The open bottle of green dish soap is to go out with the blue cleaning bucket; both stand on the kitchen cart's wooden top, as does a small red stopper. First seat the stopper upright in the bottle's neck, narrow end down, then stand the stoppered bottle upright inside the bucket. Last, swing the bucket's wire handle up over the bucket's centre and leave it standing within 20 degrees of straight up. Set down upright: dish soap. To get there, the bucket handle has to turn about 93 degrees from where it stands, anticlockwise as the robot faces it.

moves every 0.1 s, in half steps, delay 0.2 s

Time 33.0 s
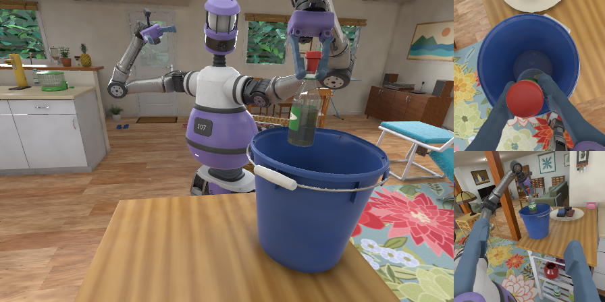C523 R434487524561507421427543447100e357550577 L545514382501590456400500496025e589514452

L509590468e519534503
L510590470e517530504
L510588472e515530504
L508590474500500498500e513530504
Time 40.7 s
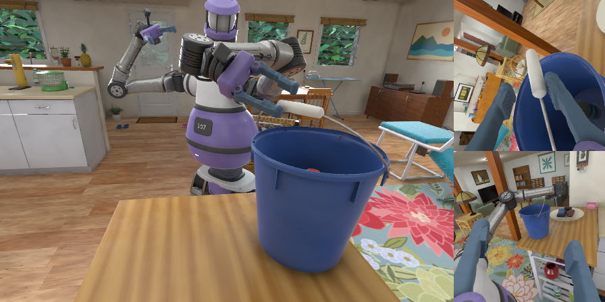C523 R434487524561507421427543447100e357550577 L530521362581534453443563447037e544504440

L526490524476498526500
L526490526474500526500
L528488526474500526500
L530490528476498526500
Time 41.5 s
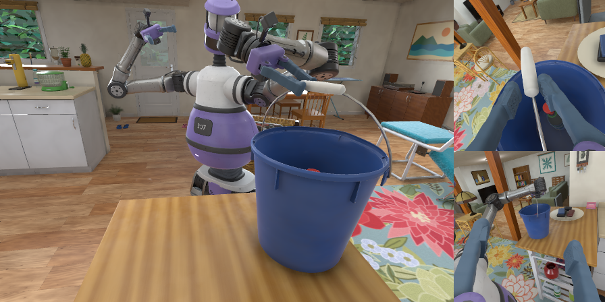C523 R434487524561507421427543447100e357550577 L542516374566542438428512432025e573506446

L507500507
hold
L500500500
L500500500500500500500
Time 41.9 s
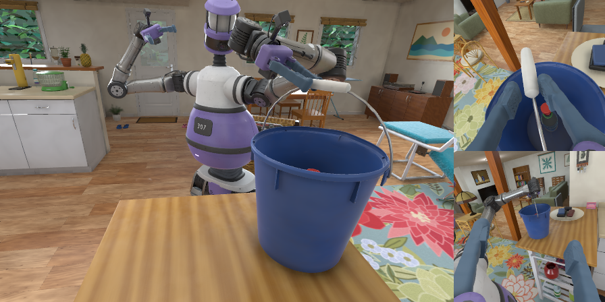C523 R434487524561507421427543447100e357550577 L545516377562543435428500431025e581510448

L500500500500500500535
L495492505
L486480514
L475462524e483462511
L467450533e475436524
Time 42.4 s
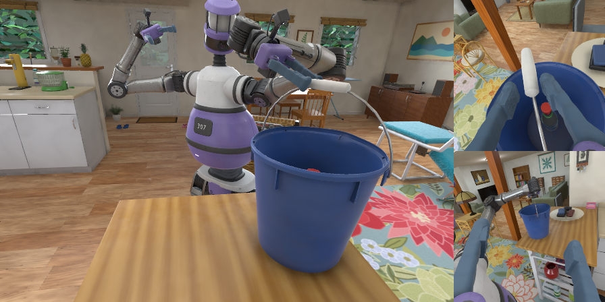C523 R435487523561507421427543447100e357550577 L544514378563543435428500431041e580510448

L463442538e472430528
L467444537e472436528
L476458526e477454524
L484474516e484472516
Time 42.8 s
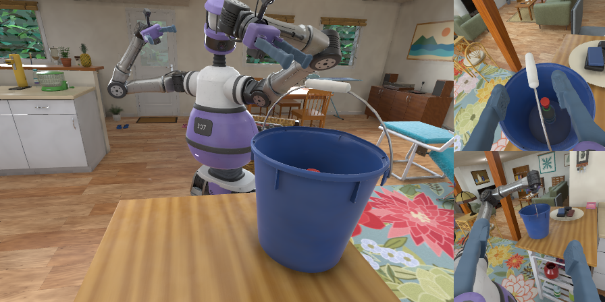C523 R434487524561507421427543447100e357550577 L537503385563543435428500431060e575498452

L493488507
hold
hold
hold
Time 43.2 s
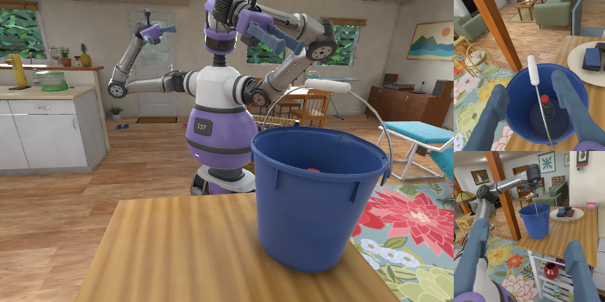C523 R434487524561507421427543447100e357550577 L534498389563543435428500431060e572491456

hold
hold
hold
hold
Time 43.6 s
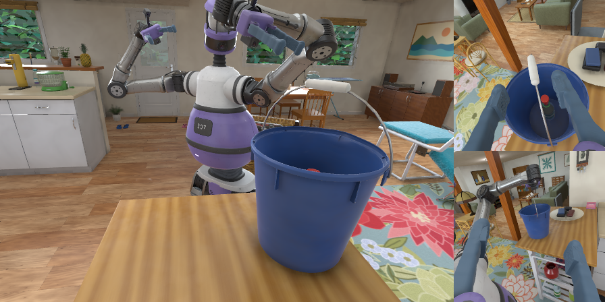C523 R434487524561507421427543447100e357550577 L534498389563543435428500431060e572491456

hold
hold
hold
hold
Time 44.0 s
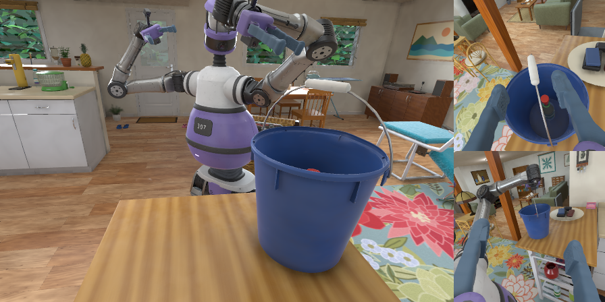C523 R434487524561507421427543447100e357550577 L534498389563543435428500431060e572491456

done
